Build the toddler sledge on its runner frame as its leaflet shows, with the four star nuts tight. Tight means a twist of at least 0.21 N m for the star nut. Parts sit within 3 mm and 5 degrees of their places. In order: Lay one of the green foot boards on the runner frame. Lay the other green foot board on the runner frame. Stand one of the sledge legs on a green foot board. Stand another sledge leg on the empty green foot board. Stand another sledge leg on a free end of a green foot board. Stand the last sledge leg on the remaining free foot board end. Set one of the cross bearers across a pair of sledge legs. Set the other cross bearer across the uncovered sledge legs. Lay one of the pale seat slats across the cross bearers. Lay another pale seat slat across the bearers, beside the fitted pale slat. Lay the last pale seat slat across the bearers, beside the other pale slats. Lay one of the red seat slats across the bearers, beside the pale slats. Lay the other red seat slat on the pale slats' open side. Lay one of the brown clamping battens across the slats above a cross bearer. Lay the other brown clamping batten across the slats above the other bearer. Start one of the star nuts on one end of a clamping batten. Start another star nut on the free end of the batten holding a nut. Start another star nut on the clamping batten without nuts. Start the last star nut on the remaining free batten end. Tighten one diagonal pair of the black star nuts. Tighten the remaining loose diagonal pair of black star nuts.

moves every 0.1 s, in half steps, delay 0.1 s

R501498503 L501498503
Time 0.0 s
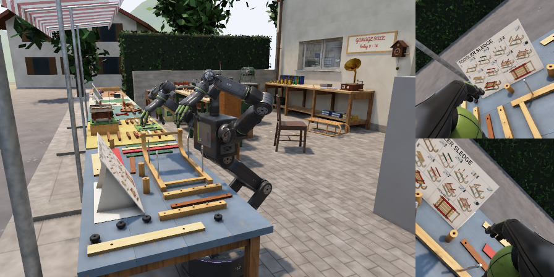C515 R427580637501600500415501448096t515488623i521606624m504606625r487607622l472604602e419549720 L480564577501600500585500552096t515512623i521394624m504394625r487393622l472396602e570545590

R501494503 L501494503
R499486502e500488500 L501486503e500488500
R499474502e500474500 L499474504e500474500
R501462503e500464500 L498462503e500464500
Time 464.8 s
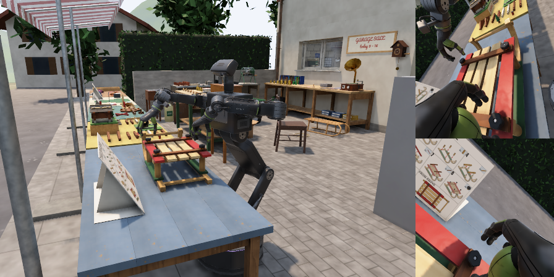C515 R418593646500600500411500454061t514509624i524585625m507584626r490540565l479539559e427549735 L495592610500600500581500441061t515491624i524416625m506415625r490459565l478460559e588554596

R505408537 L534408503r500501501e512476508
R506418552 L548418503
R509444563 L561442502
R510468564 L563468503
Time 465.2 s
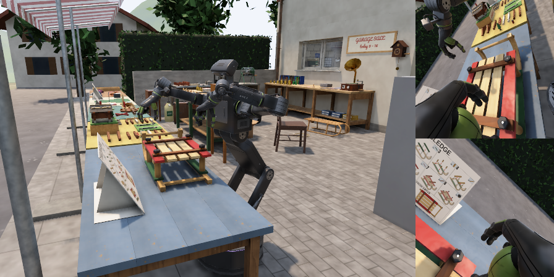C515 R418574653500600500411500455061t515509624i524585625m507584626r490540566l479539559e428540740 L502573610500600500581500441061t515491624i524416625m506415625r490460566l479461560e590549597

R507490548 L547490502
R503504528 L528502501
R500508514 L512506500
R498502506
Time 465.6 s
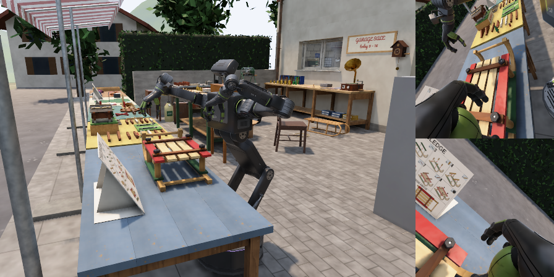C515 R420571663500600500411500454061t515509624i524585625m507584626r490540566l479539559e427540749 L512569610500600500581500441061t515491624i524416625m506415625r490460566l479461560e597552599

hold
hold
hold
hold
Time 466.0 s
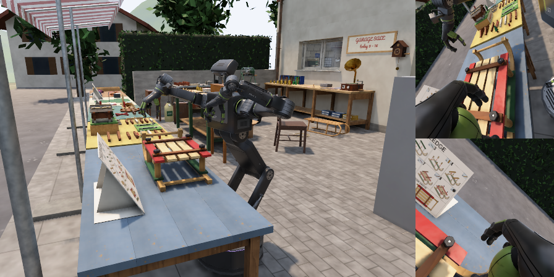C515 R420572663500600500411500455061t515509624i524585625m507584626r490540566l479539559e427540749 L512570609500600500580500441061t515491624i524416625m506415625r490460566l479461560e598553599

L499496504
L501496506
hold
hold
hold
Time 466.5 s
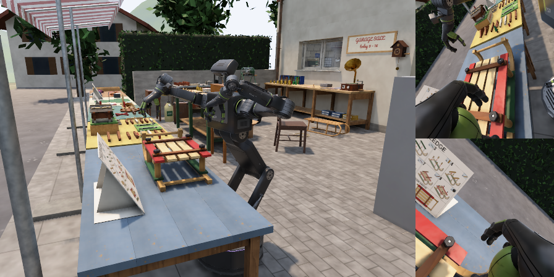C515 R420571663500600500411500454061t515509624i524585625m507584626r490540566l479539559e427540749 L512570610500600500580500441061t515491624i524416625m506415625r490460566l479461560e598553599

hold
hold
hold
hold
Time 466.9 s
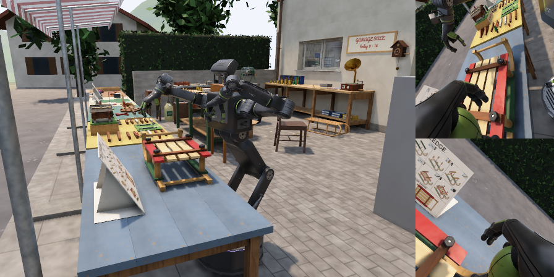C515 R420571663500600500411500454061t515509624i524585625m507584626r490540566l479539559e427540749 L513570610500600500580500441061t515491624i524416625m506415625r490460566l479461560e598553599

hold
hold
hold
hold
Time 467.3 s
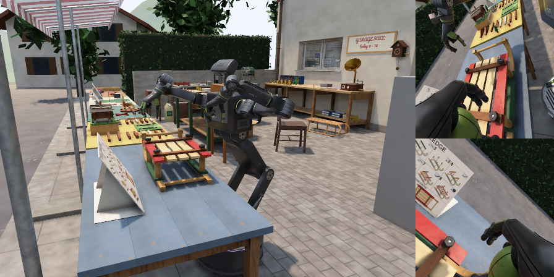C515 R420571663500600500411500454061t515509624i524585625m507584626r490540566l479539559e427540749 L512570610500600500581500441061t515491624i524416625m506415625r490460566l479461560e598553599

done
